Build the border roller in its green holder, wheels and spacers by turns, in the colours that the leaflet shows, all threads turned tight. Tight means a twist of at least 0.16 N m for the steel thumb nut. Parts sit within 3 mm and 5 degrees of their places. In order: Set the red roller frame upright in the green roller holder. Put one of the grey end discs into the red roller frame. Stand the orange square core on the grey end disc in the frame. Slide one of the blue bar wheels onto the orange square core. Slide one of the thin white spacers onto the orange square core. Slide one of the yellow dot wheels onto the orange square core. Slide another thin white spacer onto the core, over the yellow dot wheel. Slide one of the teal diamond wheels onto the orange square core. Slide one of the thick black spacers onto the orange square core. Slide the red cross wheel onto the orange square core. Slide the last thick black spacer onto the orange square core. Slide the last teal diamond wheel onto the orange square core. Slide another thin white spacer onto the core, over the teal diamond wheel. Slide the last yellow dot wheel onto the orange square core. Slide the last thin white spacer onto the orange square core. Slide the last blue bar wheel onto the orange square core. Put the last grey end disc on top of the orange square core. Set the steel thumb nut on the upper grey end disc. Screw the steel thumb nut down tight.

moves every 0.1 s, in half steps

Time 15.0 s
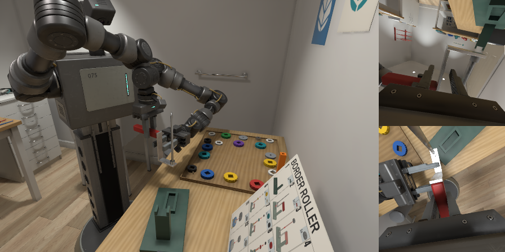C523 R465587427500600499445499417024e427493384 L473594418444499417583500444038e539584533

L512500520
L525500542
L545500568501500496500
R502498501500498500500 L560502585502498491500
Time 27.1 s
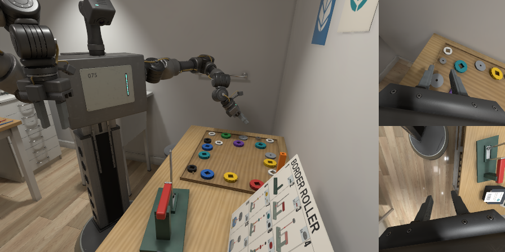C523 R411559380500600500600500493045e350477364 L582611523573568495493500400038e525540586

L509504479500504500503
L520510457500508500507
L534518424500512500500
L543522406500516500504
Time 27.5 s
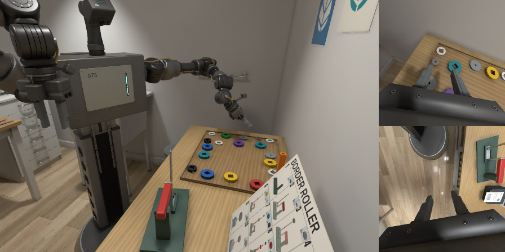C523 R410559381500600500600500493045e350477364 L587613513572568491488500401050e529544582

R501500498 L548524392500518500500
L550524388500520500505
L550524386498520499500
L550526388498520499503e532542426
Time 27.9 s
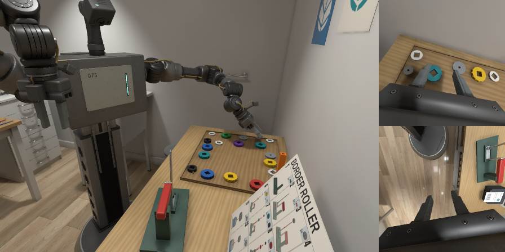C523 R411559380500600500600500493045e350477364 L596618492571568482476500403058e536554569

L545532397498516499500e530536426
L539536408500514500500e524536429
L529542430
L522544451
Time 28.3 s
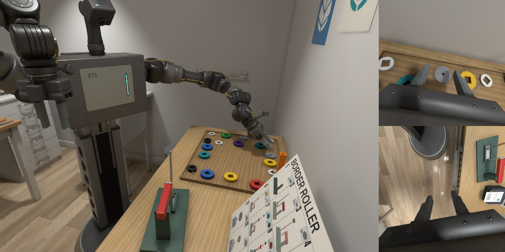C523 R411559380500600500600500493045e350477364 L603625476569569477468500405058e541561555

L514538473
L507526485
L502512494
hold
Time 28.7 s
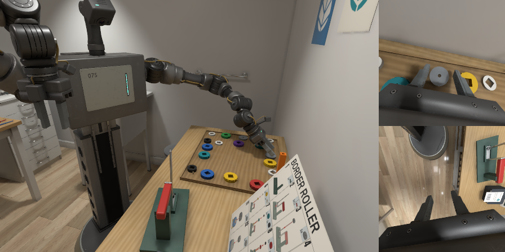C523 R411559380500600500600500493045e350477364 L605630473569569477468500405058e542565551

hold
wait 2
L499514502
L499528504
L497532503
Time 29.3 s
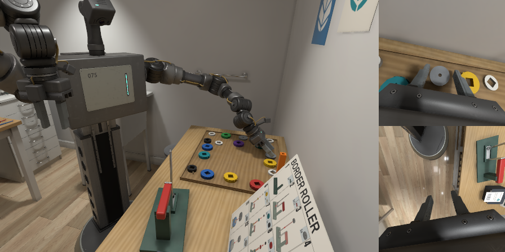C523 R411559380500600500600500493045e350477364 L605632474569569477468500405058e542566551

L499522502
L500510500
L500504500
L500502500
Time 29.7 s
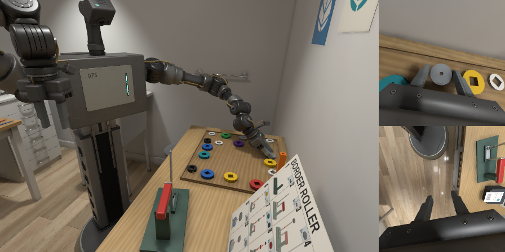C523 R411559380500600500600500493045e350477364 L605635474569568477468500405058e541567551

hold
L500500500500502500460
L500500500500502500460
L500500500500500500460
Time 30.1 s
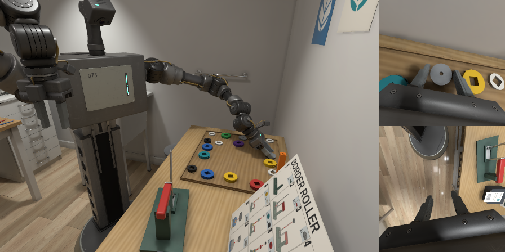C523 R411559380500600500600500493045e350477364 L605635474569568476467500405052e541567551

L500500500498500499460
L500500500498500499490
L500500500500500500490
L500488500500500500490
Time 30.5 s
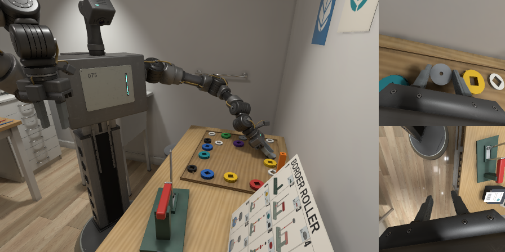C523 R411559380500600500600500493045e350477364 L605635474569568476468500405051e541567551

L500468500
L488444493500502500500
L462430480502508501500
L437428464500514500500
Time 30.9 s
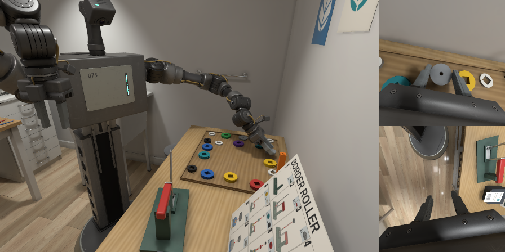C523 R411559380500600500600500493045e350477364 L603629473569568475467500406051e542564552

L417438453500520500500
L405448443500522500500
L402454440502524501500
L402454440500524500500e512486463
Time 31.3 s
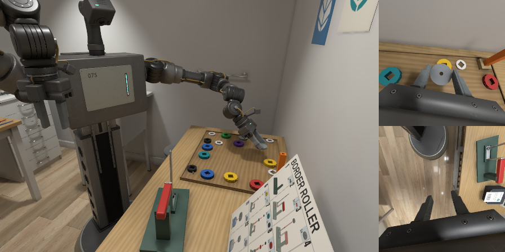C523 R411559380500600500600500493045e350477364 L585616463565568466453500412051e543561550

L402454440500524500500
L400454442500524500500
L399454440502524501500e520476431
L399454440502524501500e524454424
